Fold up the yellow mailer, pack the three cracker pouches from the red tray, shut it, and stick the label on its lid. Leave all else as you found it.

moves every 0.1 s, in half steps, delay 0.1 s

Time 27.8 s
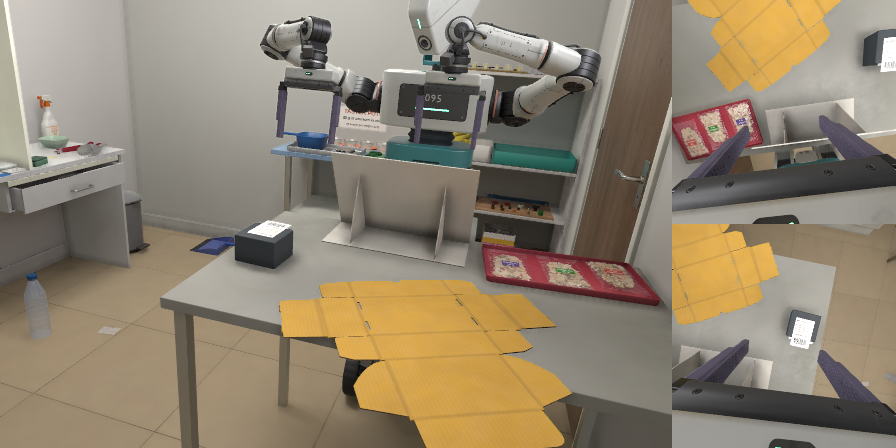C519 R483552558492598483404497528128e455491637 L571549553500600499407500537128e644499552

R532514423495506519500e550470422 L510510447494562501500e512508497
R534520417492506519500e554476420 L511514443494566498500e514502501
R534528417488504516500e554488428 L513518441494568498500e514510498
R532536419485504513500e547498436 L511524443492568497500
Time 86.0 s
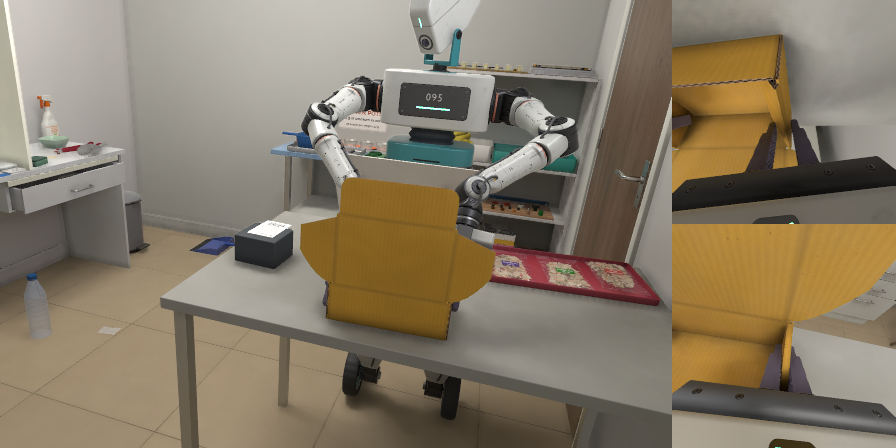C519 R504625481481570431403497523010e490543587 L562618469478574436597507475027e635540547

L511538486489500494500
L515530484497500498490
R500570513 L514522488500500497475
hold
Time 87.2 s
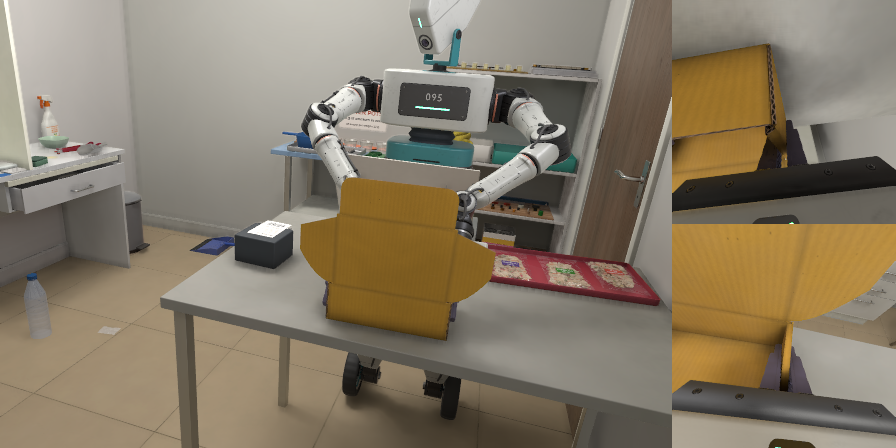C519 R504625481481570431403497523010e490543587 L564622468482568429597500475008e634543548

L501536493
L501552493
L501558496506500499507
R503574512 L501564496
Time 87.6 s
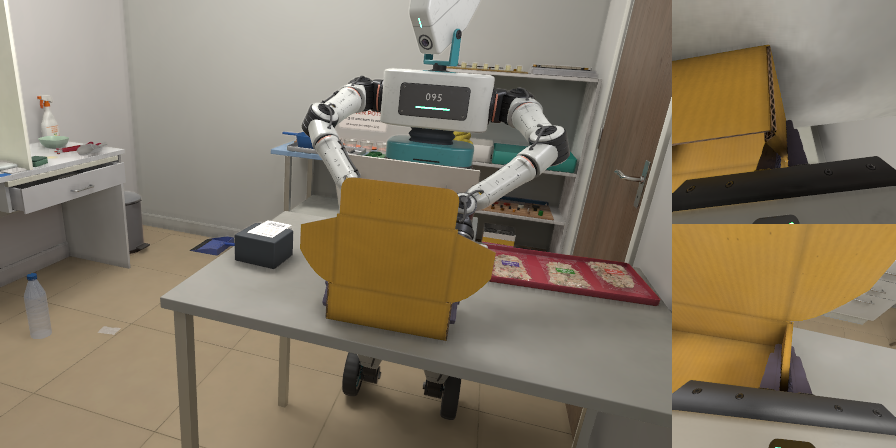C519 R504625481481569430403497523010e490543587 L564624468483569430597500475009e632544548

L499560494
R503576512 L501558493
L499554492490502503500
R503578512
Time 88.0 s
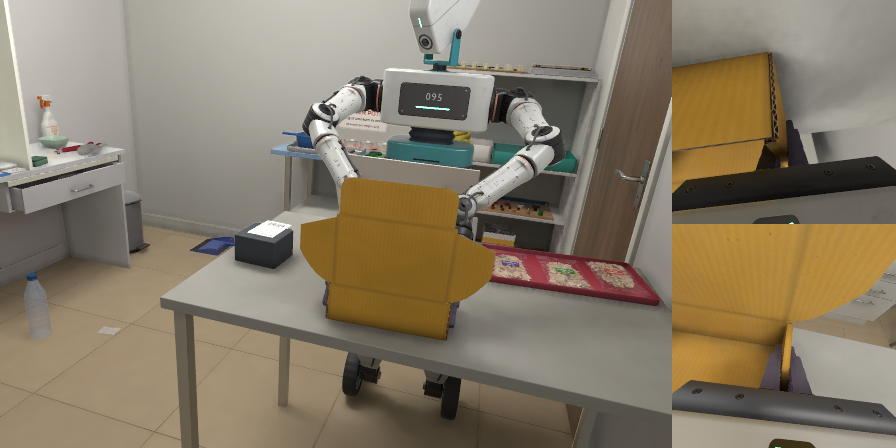C519 R504625481481569430403497523010e490544587 L564627468484572433597499476010e631545548

hold
L499554494494500508507
L501556496
hold
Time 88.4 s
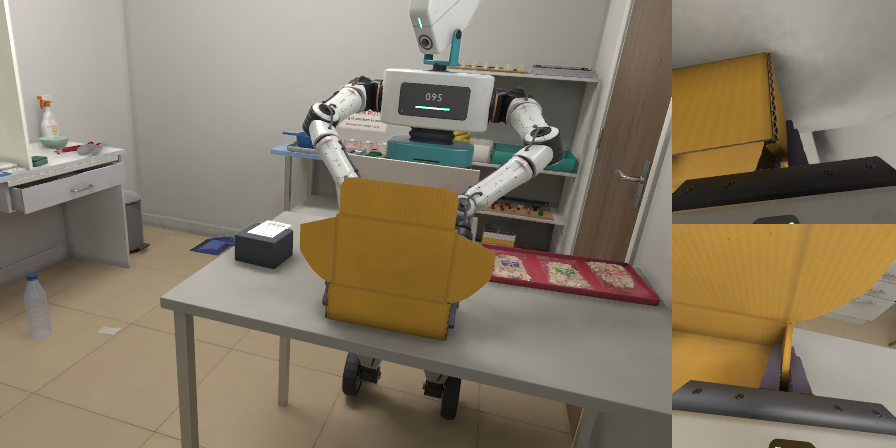C519 R504625481481569430403497524010e490544587 L564626468483572432597499475010e631545549

hold
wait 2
R500566510496504495490 L500544497496500505490
R498554506498502496500 L500534500498500503500
R493540502498502499500 L502520501496502499500
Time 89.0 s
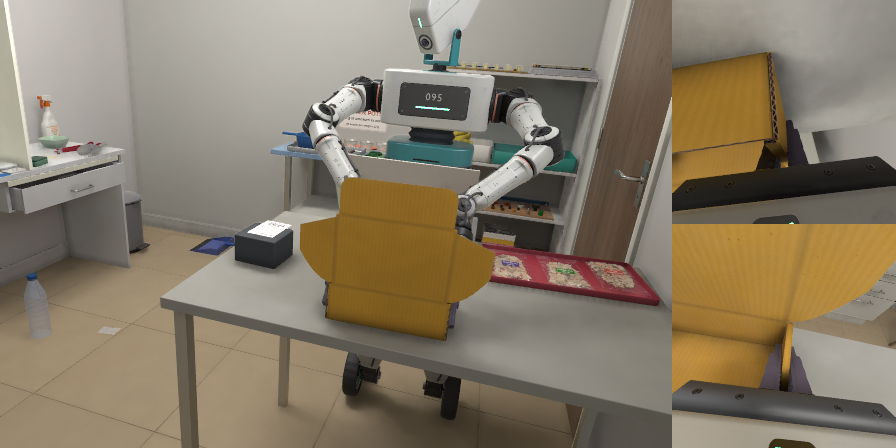C519 R504625481481570431403497524011e490543587 L564627468483573434597500475010e632544548

R491526498 L500510503497502498500
R492520501494502505500 L502508507496504499500
R494520511 L504508511497506500500
R500520523494506505500 L508508516498508499500
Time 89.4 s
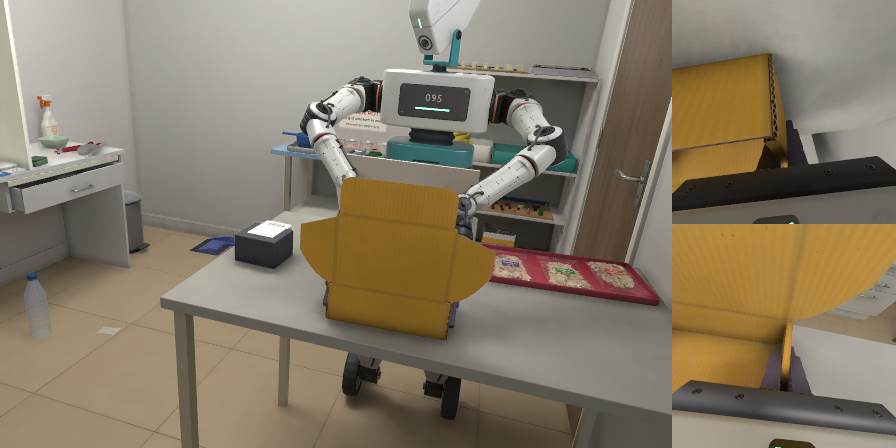C519 R504626481482572432403499524009e489542587 L564627469484573434597499476009e632544548

R504520528494508505540 L512508517496510499540
R503520525494508505540 L511508516497510500540
R500522520496506505540 L509508512498510499540
R497520510496504505540 L505508506498506499538
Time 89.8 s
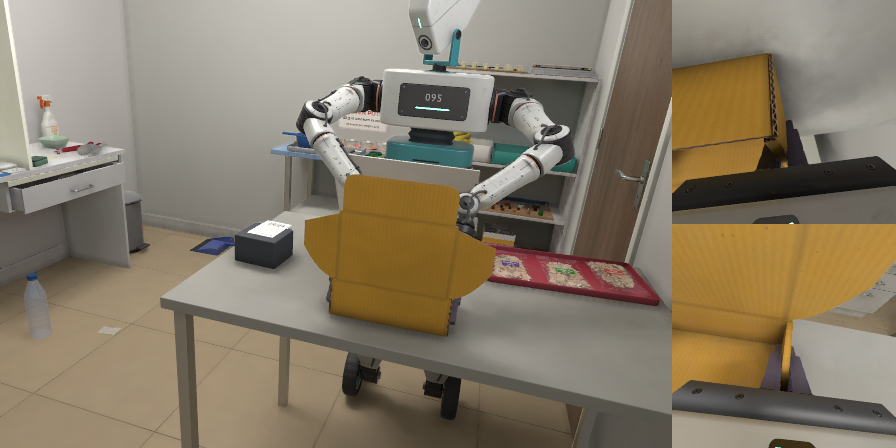C519 R506626487480571433404498527021e486541589 L565627473481573434596499471023e638542548

hold
L505508496497502500500
R499510502 L505502496
R499480502 L505470496
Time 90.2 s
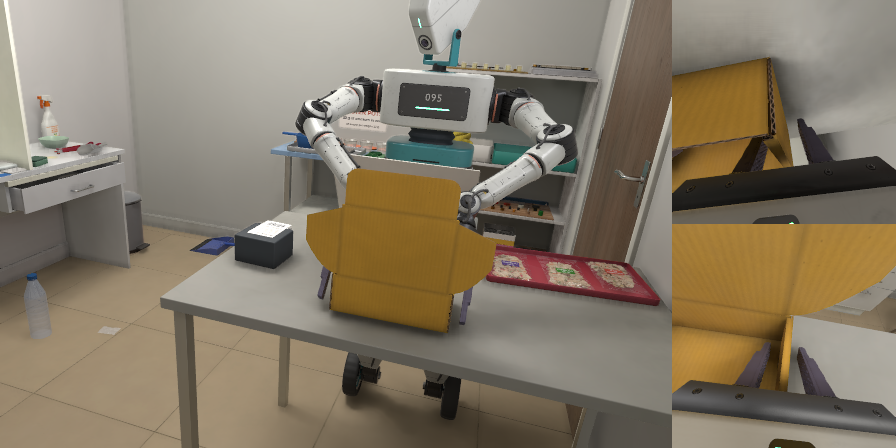C519 R506626488479572434404497528050e486541589 L566626474481573434595499470050e638542548

R498442499 L504434495
R496412495e479448504 L501410498
R495412504497502500500 L505412504500496503503
R476430527504502498500 L517426513511478511500
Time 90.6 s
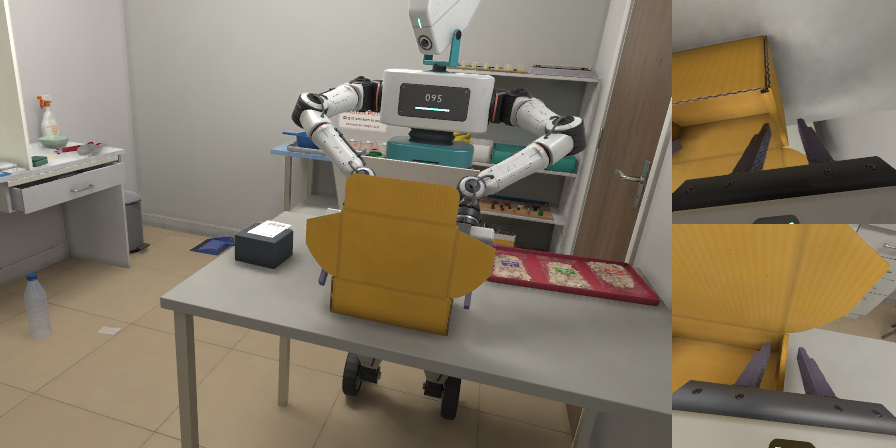C519 R506615488478570432404497528050e483535589 L566614473480572434595498470050e642535547

R456448550512500494500 L529442525523460523504e527462501
R442466569519500492500 L540460533528446529500
R436482579522502492500 L545472537530438533503
R434488583522502492500 L545478540533434536500
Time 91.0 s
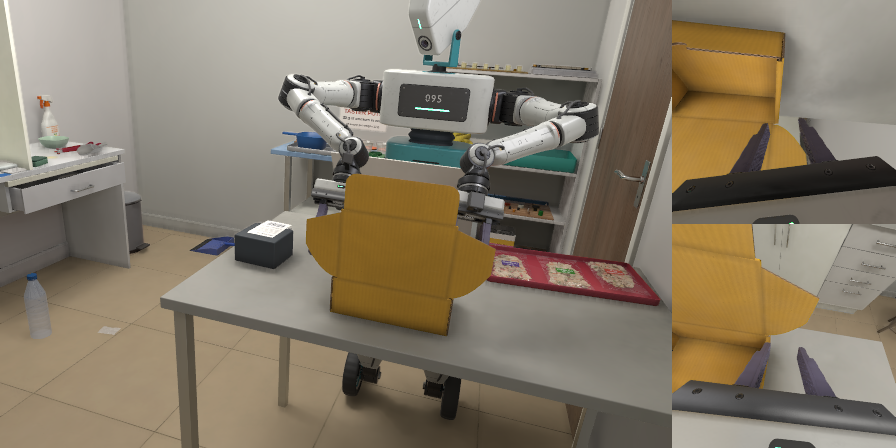C519 R496602500480577440404498529050e468522600 L573600479487580441598519503057e650527548

R435490581522500492500 L544480541534434534500
R446492567519500492500e457476555 L543480543533434533500
R460494548515502494500 L543482543531434532500
R480498525 L541488539526438528500
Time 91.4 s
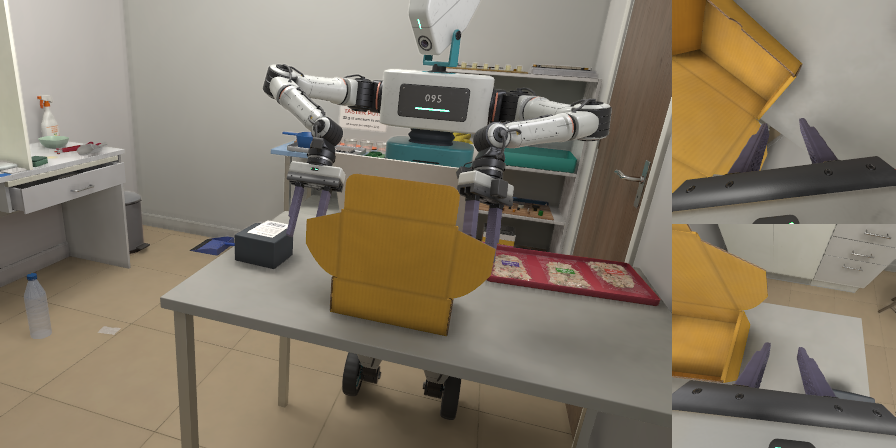C519 R484600514484585450404500529050e459519610 L582595487490589455580534550057e656527549

R494502508504500498500 L536494538521442522503e528498509
L531498534517446518500e524496508
R500500500500500500500 L527500534515448514500e519494508
L527504534514448511500
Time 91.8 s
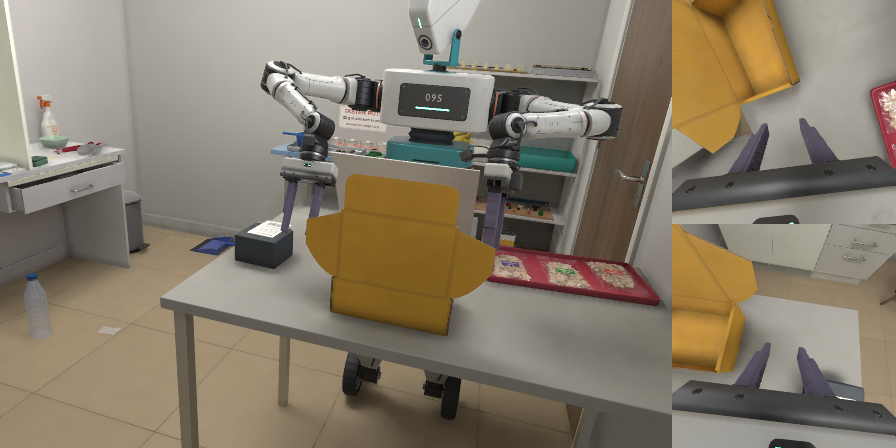C519 R481600518486587453405500530050e458518613 L591593496492594467538534586060e665526551

R498500499 L527504534513450510500
L527506534513450510500
L527504534514448508500
L527504534514448508500
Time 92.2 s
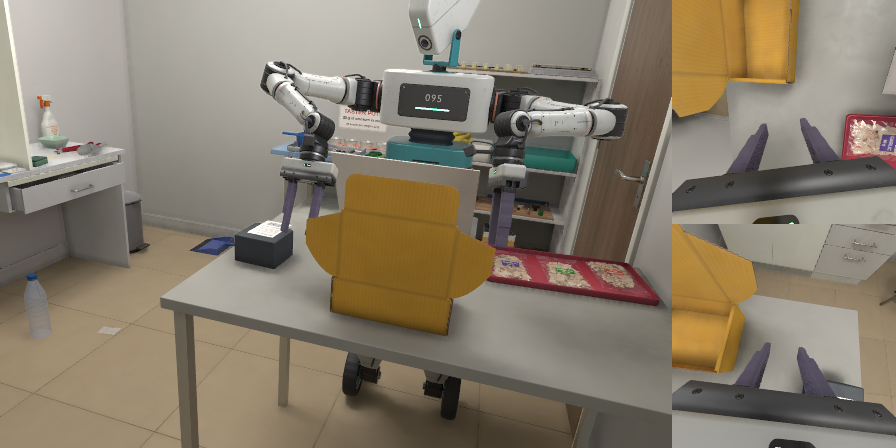C519 R481599518486587453404500530050e458518613 L597594504496596474500526596060e668527553

L526506535513448510504
L526508538513448510500
L528508542513450510507
L530510549511450509500e533500516
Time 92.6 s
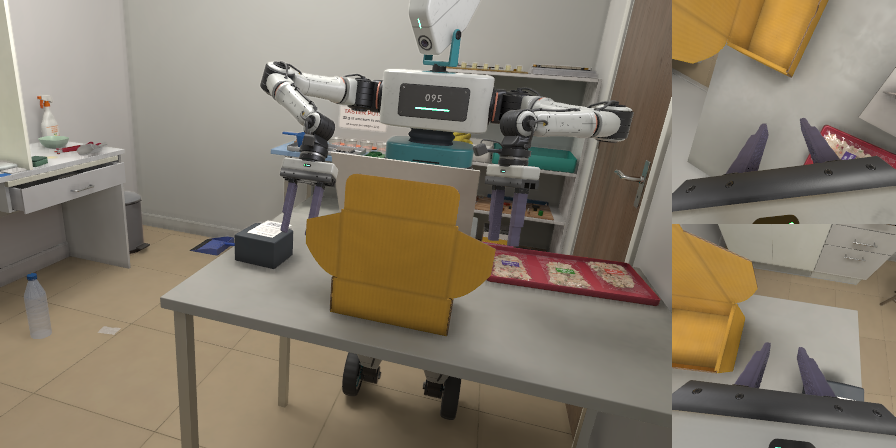C519 R481599518486587453404500530050e458518613 L603595512498598482461516591067e674528556

L534514554511448509505
L539522568512444507500
L545530583511442506506
L547534590509446505500
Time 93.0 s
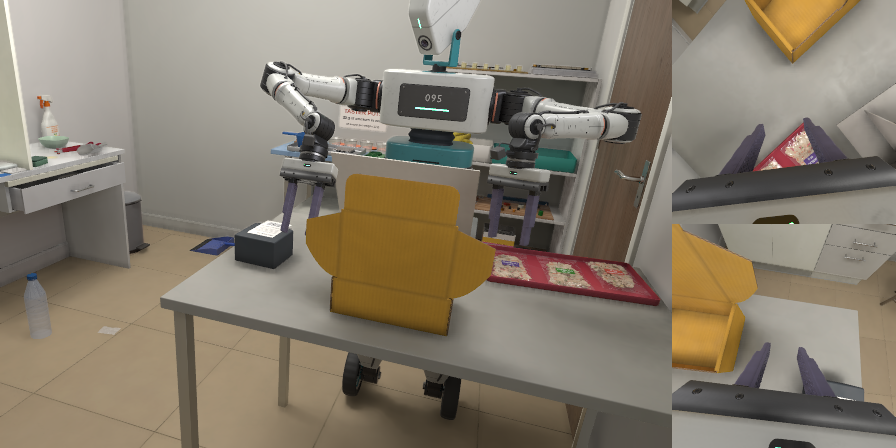C519 R481600518486587453404500530050e457518613 L611599525498599489427506568078e684530562

L547534590508450503508
L546536591509454502500
L543538589507458501504e546504546
L536530571506466499500
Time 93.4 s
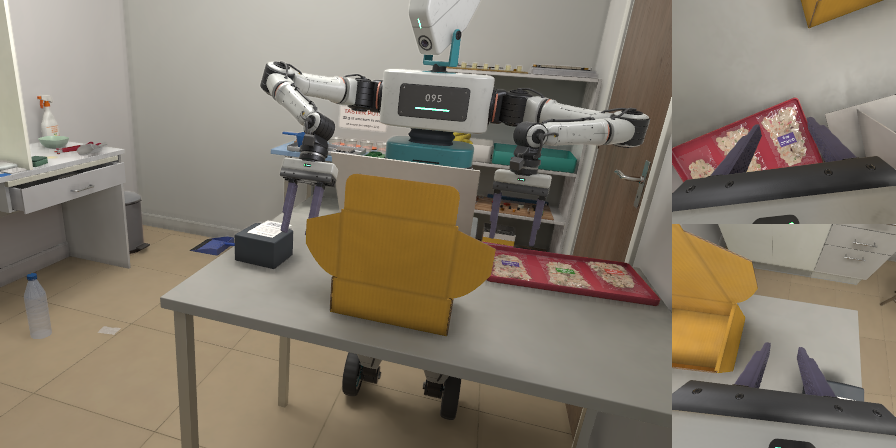C519 R481599518486587453404500530050e457518613 L621606545499600493407501537090e695532572

L526520551504476501500
R500500500 L512512527504488501500
L504504508503496500500
L500500500
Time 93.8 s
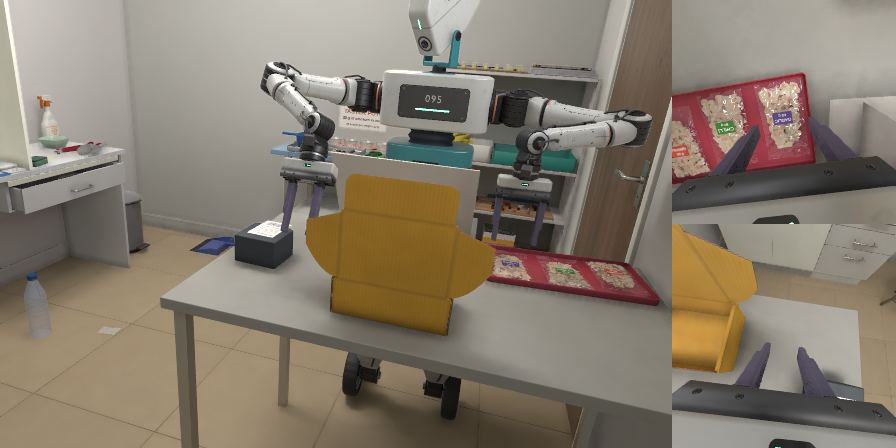C519 R482599518486587453404500530050e457518613 L626610555499600496403500523090e698533576

hold
hold
hold
R500498500
R500496503
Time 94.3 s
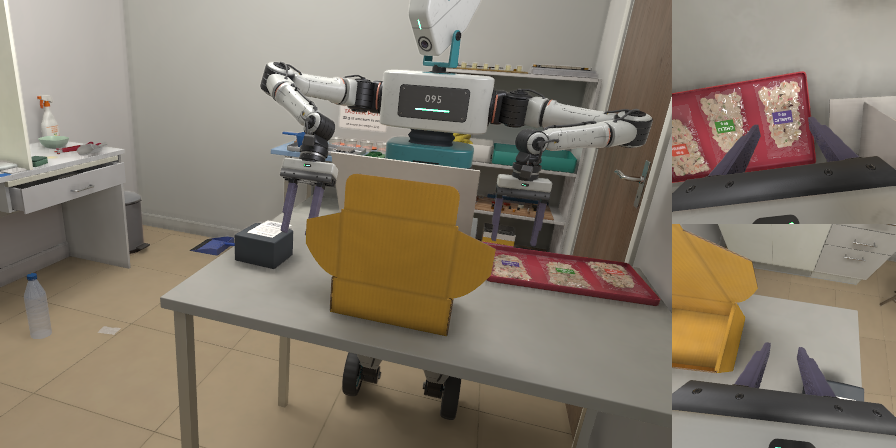C519 R481599518485587453404500530050e457518613 L626610555500600496403501523090e698533576

R500494503
hold
hold
hold
L500518500
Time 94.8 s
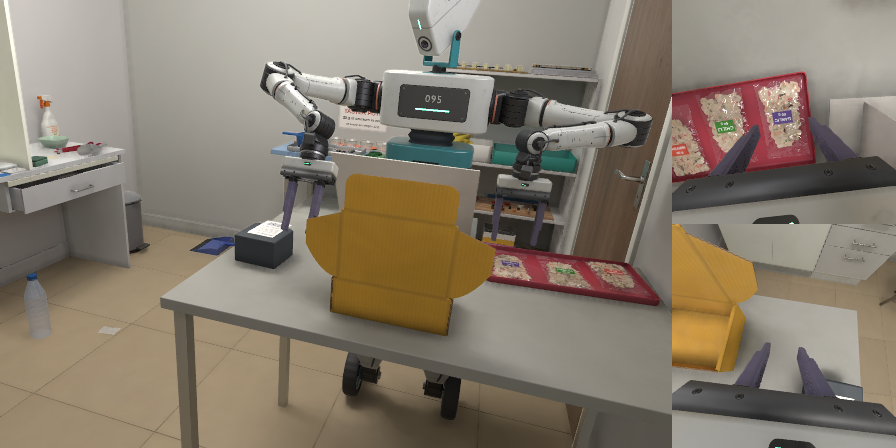C519 R482599518486587453404500530050e457518613 L626610555500600496403501523090e698533576

L503538500
L503556500500502500500
L503566500
L500558500
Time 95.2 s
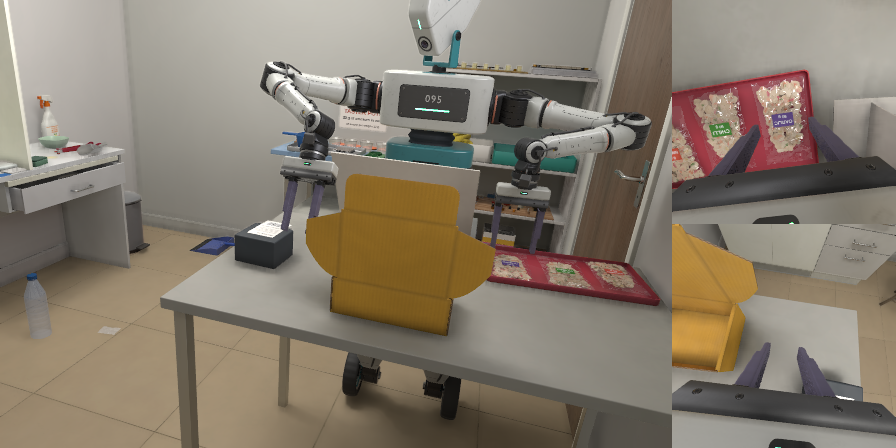C519 R481599518485587453405500530050e457518613 L626618555500600496403501523090e697535576

L500544500502500501460
L500532500502500501460
L500522500500500500460
L500510500
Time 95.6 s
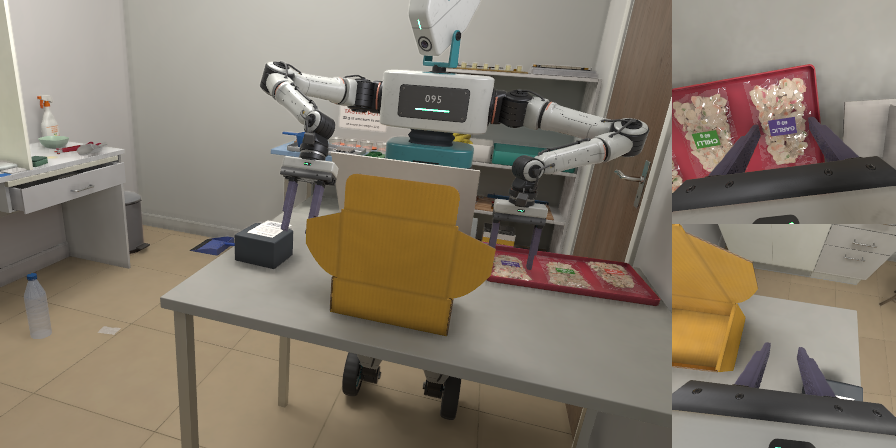C519 R481599518486587453404500530050e457518613 L626628555499600497403500524090e696539575

hold
hold
L499500502
hold
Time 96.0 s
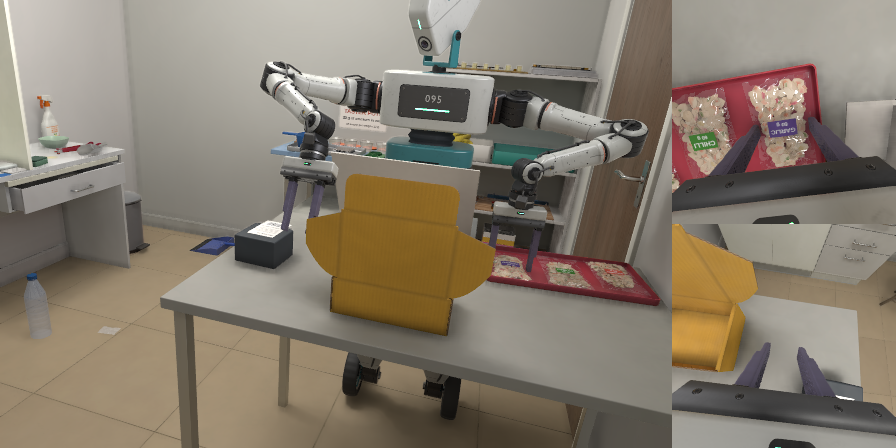C519 R482599518486587453404500530050e457518613 L626629555499600497403500523090e696539575

L500500500
L500500500500500500490
L500500500500500500490
L500500500500500500490
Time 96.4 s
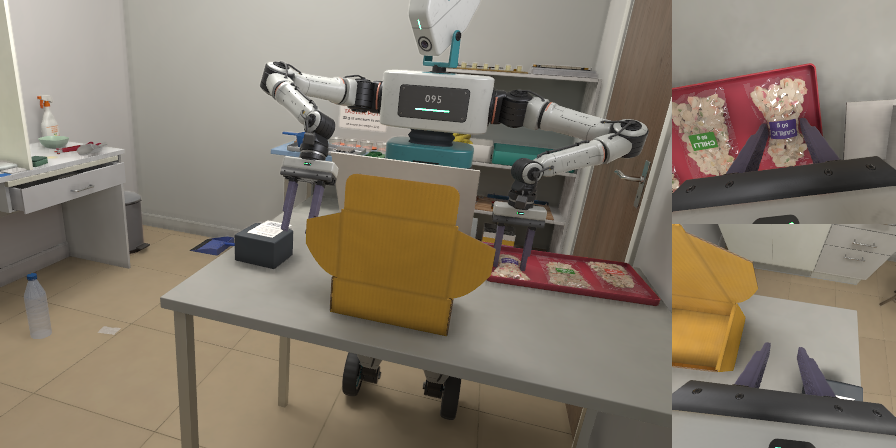C519 R482599518486587453404500530050e457518613 L626629555499600497403500524060e696539575

L500500500500500500490
L500500500500500500490
L500500500500500500490
L500500500500500500490
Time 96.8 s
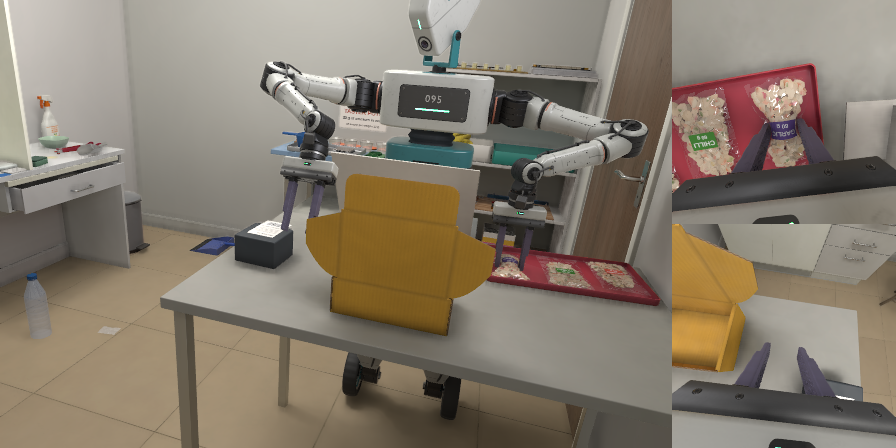C519 R482599518486587453404500530050e457518613 L626629555499600497403500524050e696539575

L500500500500500500490
L500500500500500500490
L500500500500500500490
L500496500500500500497
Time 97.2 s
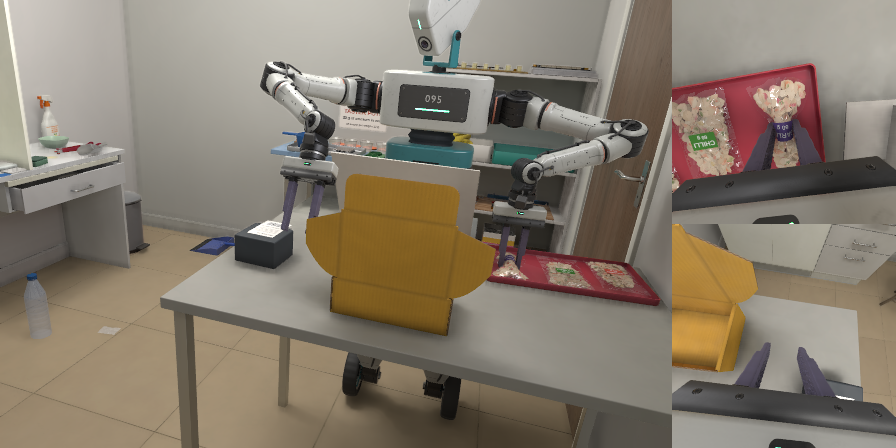C519 R482599518486587453404500530050e457518613 L626629555499600497403500524031e696539575

L500478500
L500454500500500500497
L500428500e511472509
L500410497500500500497e509466507
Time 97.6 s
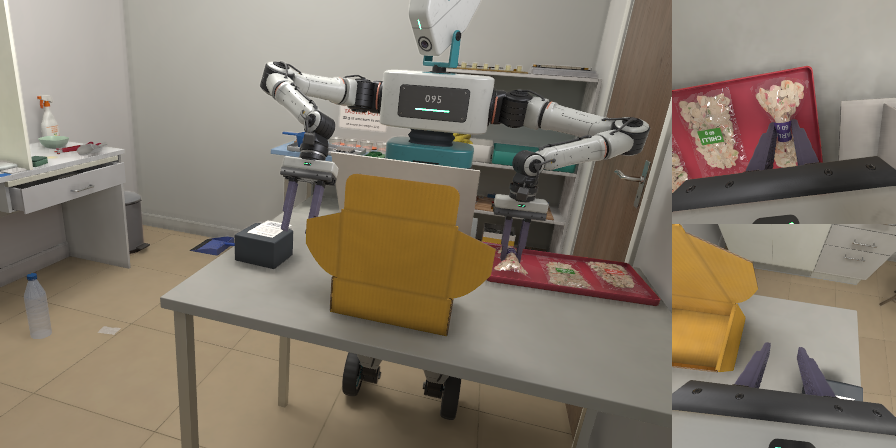C519 R482599518486587453404500530050e457518613 L626622555499600496403500524027e697538575

L493406487500504500500e500470497
L483414469500508500497e492474484
R500500500 L467432434497514500500
L451450406496522502497
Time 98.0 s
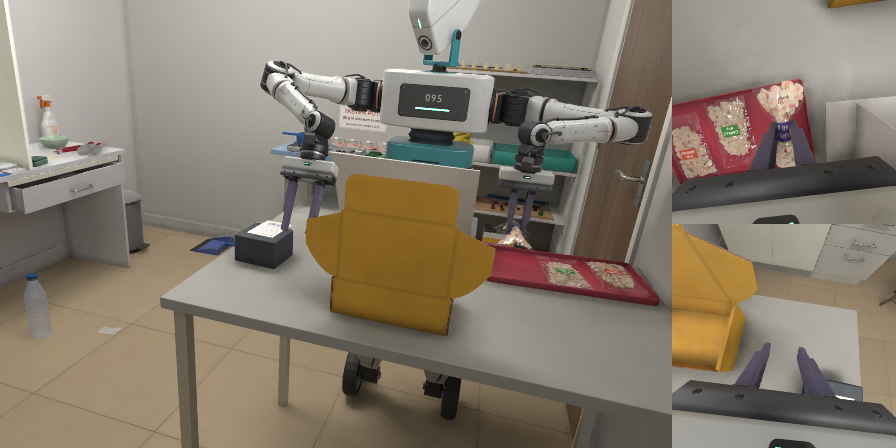C519 R482599518485587453404500530050e457517613 L624603549499600496404500528022e697531575

L442464392496528502500
L439474389493530502497
L434482399492538504500
L430488411490546503497e436494455
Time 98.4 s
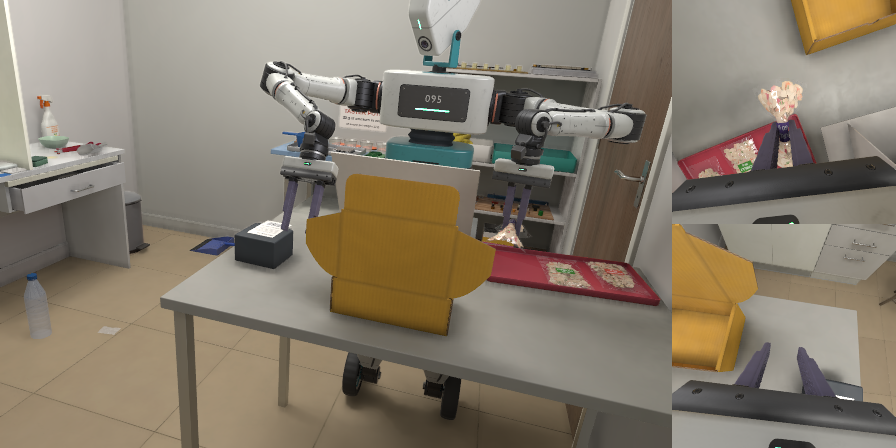C519 R482599518485587453405500530050e457518613 L611595526496600493412499548017e684529563

L431492432489550504500e440494463
L434496449489552504497e454498474
L437500461488552506500
L436500468486552505497
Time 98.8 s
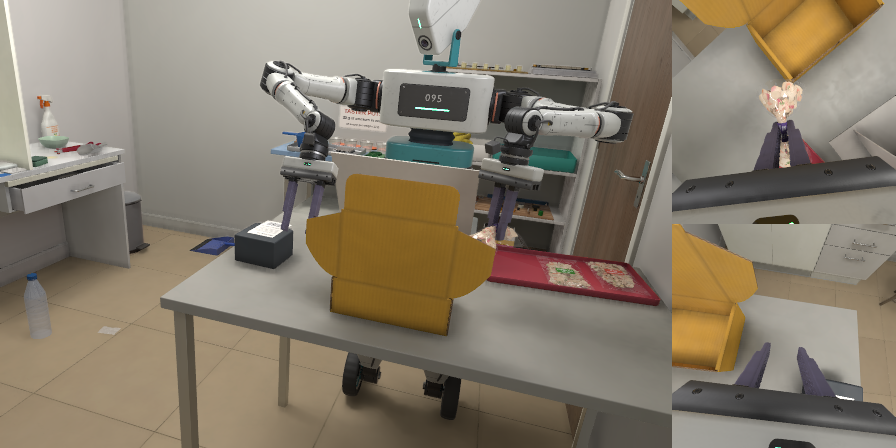C519 R481599518485587453405500530050e457517613 L596594513489599490436501577013e671528554

L428502472488552503500
L420504473487552500500
L411504471486550499500
L404506471486546499500
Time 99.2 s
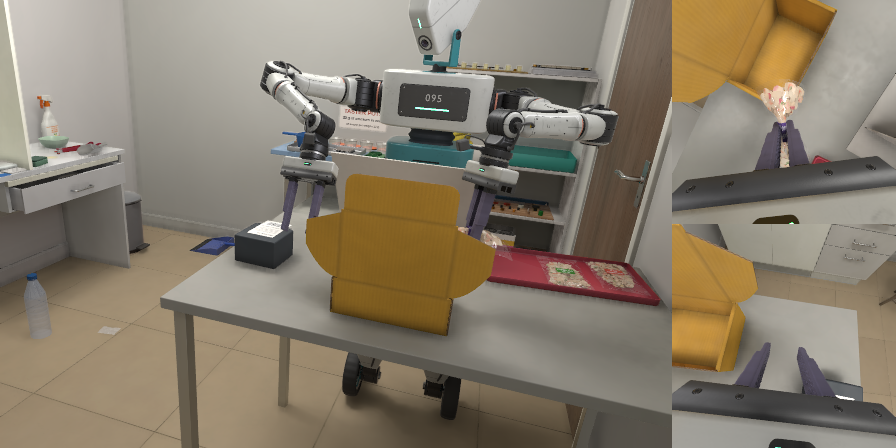C519 R482599518485587453405500530050e457517613 L579594507483598487471508595011e660530550

L397506473484542498500e411500484
L396508475485540496500e406496491
L396506475485538496500
L400510476484538495500
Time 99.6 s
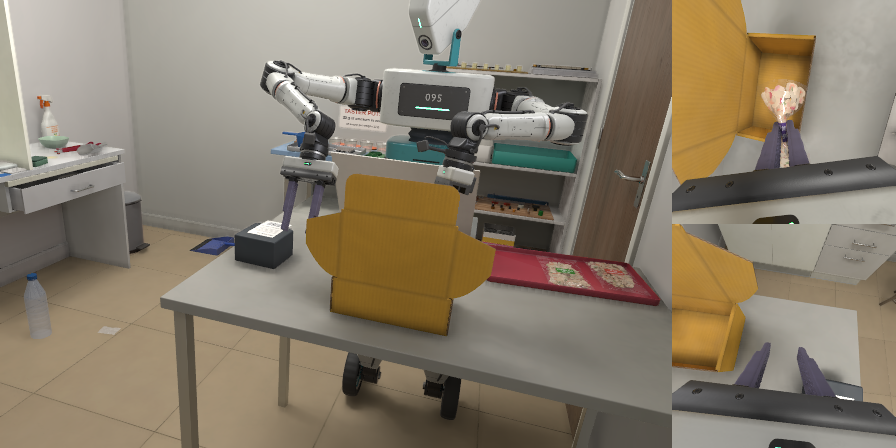C519 R481599518485587453405500530050e457517613 L554596500480596482506519598011e634530546

L404520477485534496497
L420536479487528497500
L451556485491518498500
L480572490
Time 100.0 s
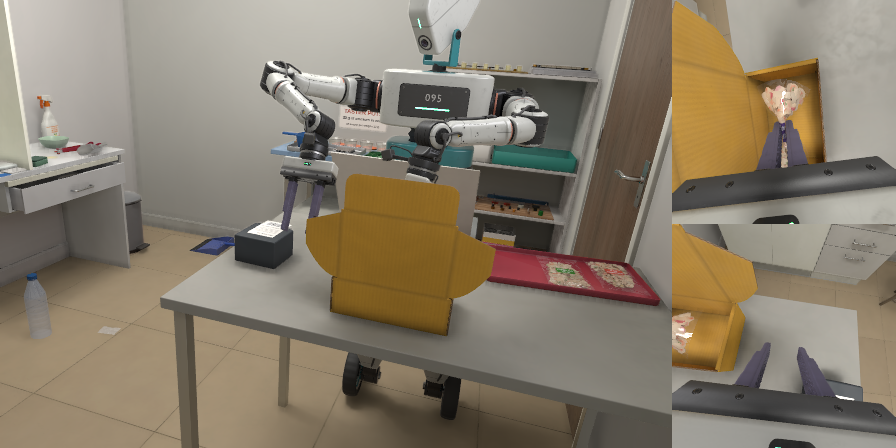C519 R481599518485587453405500530050e457517613 L537604496479595479528527592009e616535550

L496580492
L499578494499500502500
L500570497
L501560498e488524509
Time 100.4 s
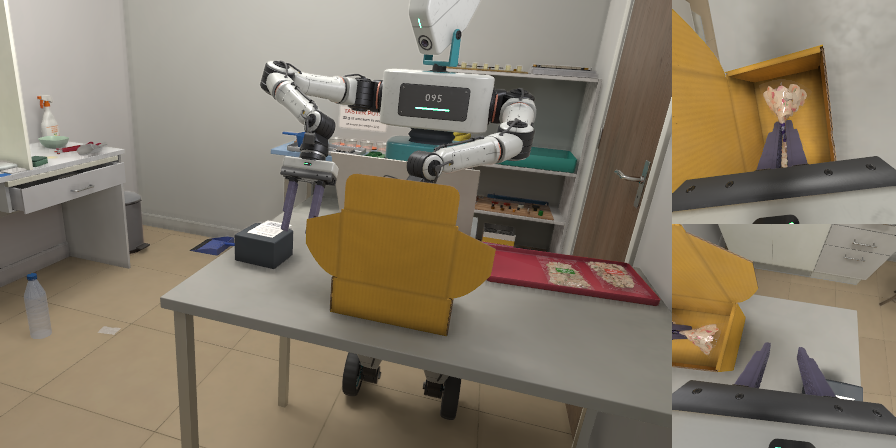C519 R482599518485587453404500530050e457517613 L536620495479595478528527592008e612544552

L500542500
L500526500500500500538
hold
hold
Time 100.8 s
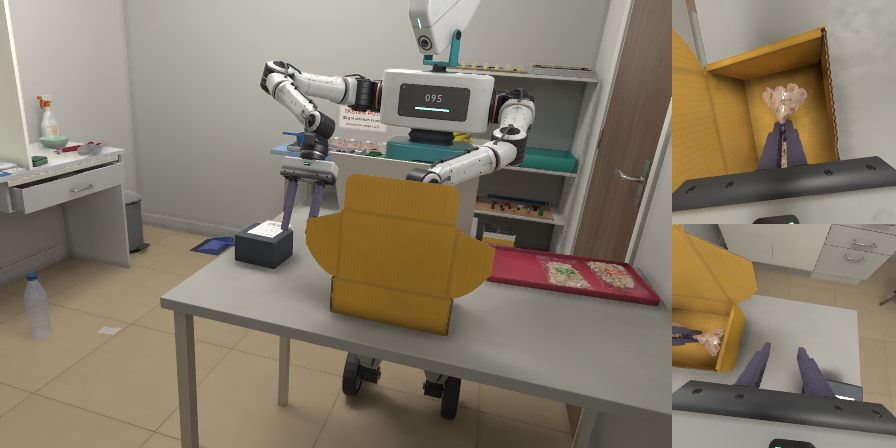C519 R482599518486587453404500530050e457517613 L536627495478595478528527592016e610546553

hold
hold
hold
hold
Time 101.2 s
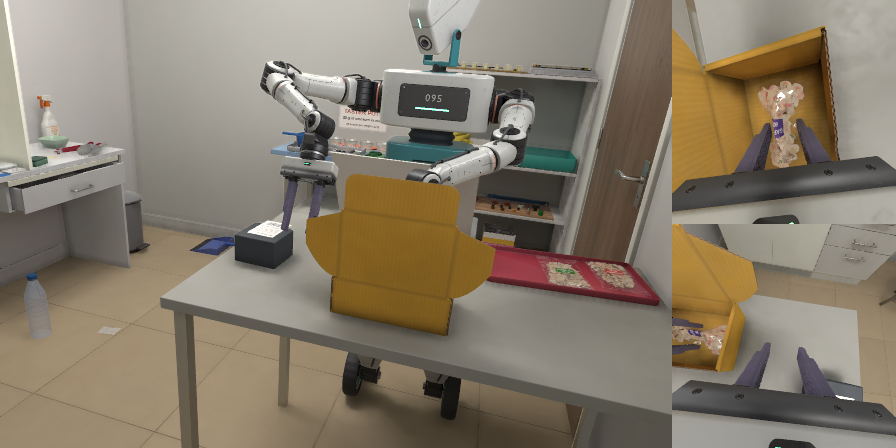C519 R482599518486587453404500530050e457517613 L536627495478595478528527592046e610546553

hold
hold
hold
hold
